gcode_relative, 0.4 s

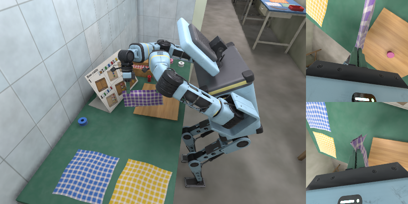R 590 16 223, -6 38 -92, 13 -91 -39, 2. L 412 -10 222, -5 37 -93, 15 -92 -37, 2. Base. Camera 423 835 912, 1 -73 -68, -100 -5 3

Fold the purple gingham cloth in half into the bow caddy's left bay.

T1 G91 G1 X0.0 Y0.0 Z0.0 A0.0 B0.0 C0.0 S0.0
T2 G91 G1 X0.0 Y0.0 Z0.0 A0.0 B0.0 C0.0 S0.0
M100 (base) -12.6 -5.9 -1.0
